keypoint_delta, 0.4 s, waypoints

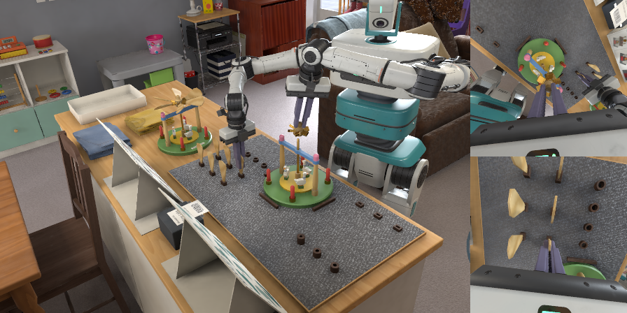R -41 821 1287, 0 100 0, 83 0 55, 3. L 169 611 1190, -13 97 21, -99 -13 -2, 15. Base. Camera 889, -4 52 85, 100 7 0

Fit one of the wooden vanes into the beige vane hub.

R493411524587484458581475447 L500500500514502500486498500 B500500500
